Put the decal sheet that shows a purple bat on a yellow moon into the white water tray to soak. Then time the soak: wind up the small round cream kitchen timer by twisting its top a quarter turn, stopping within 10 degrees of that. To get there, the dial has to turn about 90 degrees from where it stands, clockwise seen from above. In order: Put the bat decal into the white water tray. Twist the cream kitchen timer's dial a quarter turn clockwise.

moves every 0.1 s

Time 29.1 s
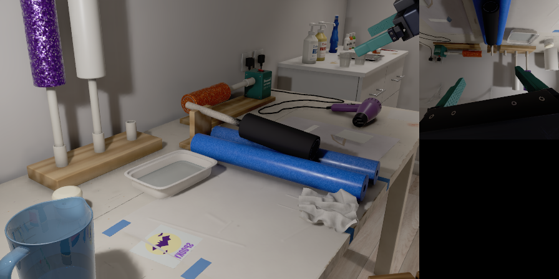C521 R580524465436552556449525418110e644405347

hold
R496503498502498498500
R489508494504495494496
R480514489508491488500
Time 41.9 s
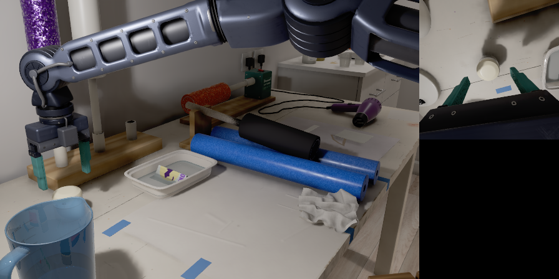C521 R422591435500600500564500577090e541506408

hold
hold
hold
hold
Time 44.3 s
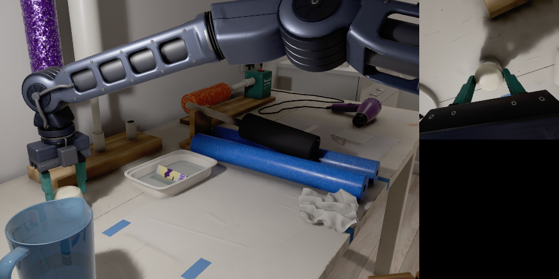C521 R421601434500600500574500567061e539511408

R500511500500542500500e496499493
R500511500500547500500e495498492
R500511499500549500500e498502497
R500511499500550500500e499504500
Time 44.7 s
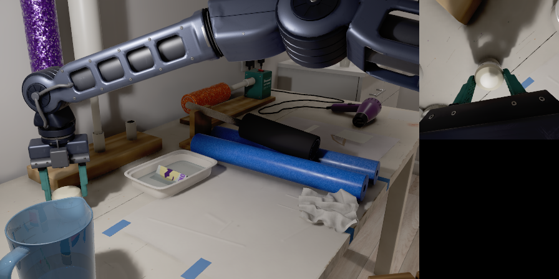C521 R421601434500600500595500530061e539510407

R500511499500551500500
R500511499500550500500e499505500
R499511499500548500500e499506502
R499511499500544500500
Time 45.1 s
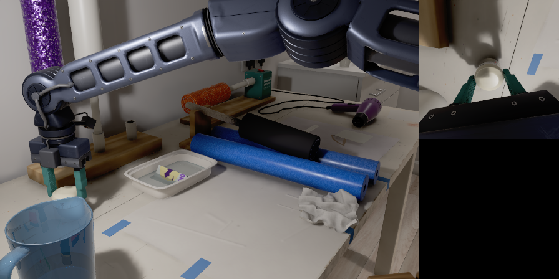C521 R421601434500600500595500468061e539510407

R499511499500537500500
R499511499500529500500
R499511499500519501500
hold
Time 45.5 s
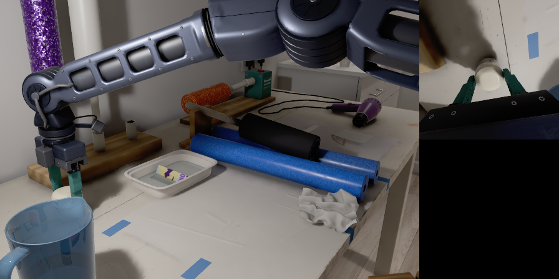C521 R421601434500600500577500436061e538509406

hold
hold
hold
R499506500
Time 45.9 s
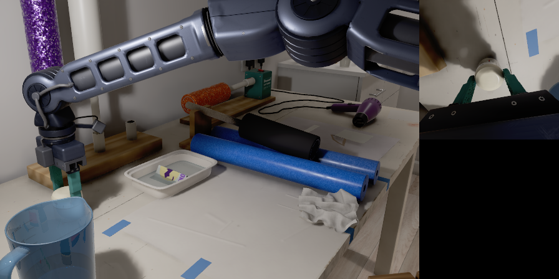C521 R421602434500600500575500434061e539509406

R499502500501500500525
R499501500
hold
R499500500
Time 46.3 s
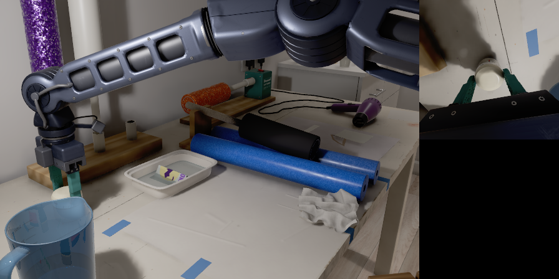C521 R421601434501600500575500434062e538509406

hold
hold
R500498500
R500491500
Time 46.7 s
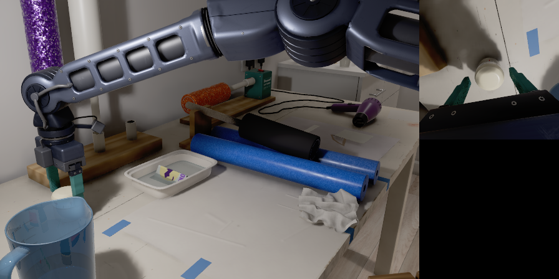C521 R421602434500600501575500434086e538509406

R500480500
R501465500
R504455501500499501505
R517453504502495503500e525450510
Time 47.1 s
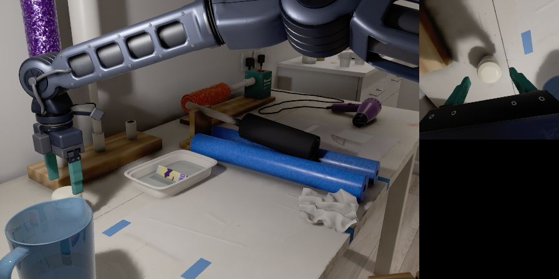C521 R421594434500600501575500434086e540504406

R532460507504491506510e542434518
R548471511506487509500e556424525
R558483513507485510506e565426526
R563490514509483511500e567431522
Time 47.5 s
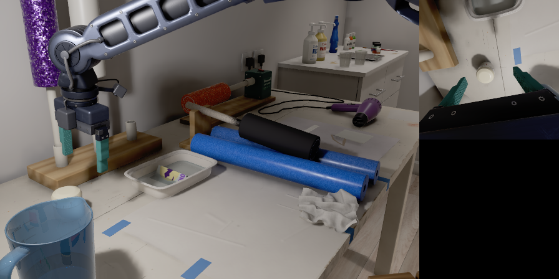C521 R434581437491599506582511444102e556481413

R564493514509482511506e566438517
R564494514510483510500
R560495513510484509500
R550496510509487507500
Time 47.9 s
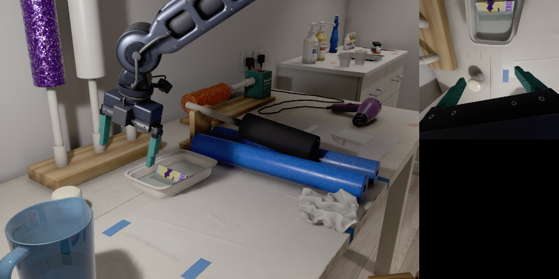C521 R455579442477596515589527464108e577461417

R537497508506491505500
R521499504503495503500
hold
R503500500
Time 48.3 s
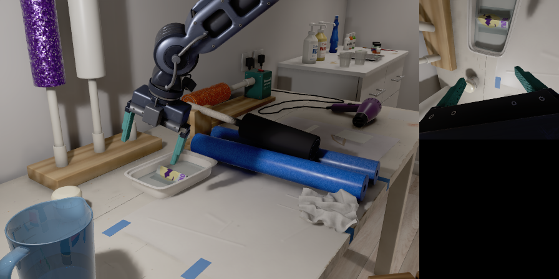C521 R465579444471594518590533473108e586455417

hold
hold
hold
hold
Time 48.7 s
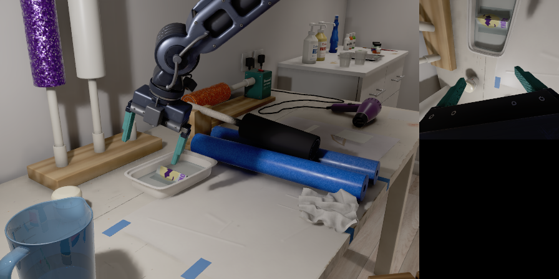C521 R465579444471594518590533473108e586454417

hold
hold
hold
hold
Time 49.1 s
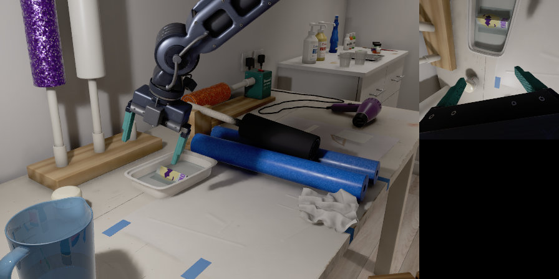C521 R465579444471594518590533473108e586454417

hold
hold
hold
hold
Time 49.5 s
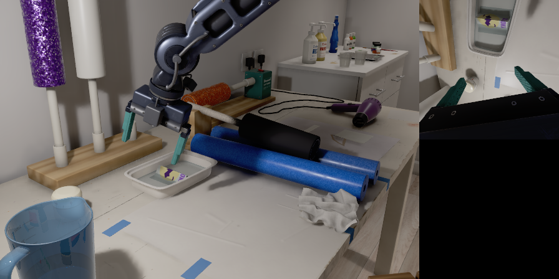C521 R465579444471594518590533473108e586454417

hold
hold
hold
hold
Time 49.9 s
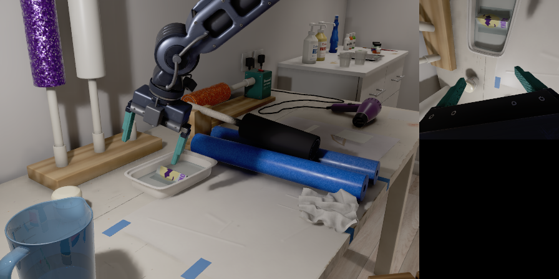C521 R465579444471594518590533473108e586454417

done
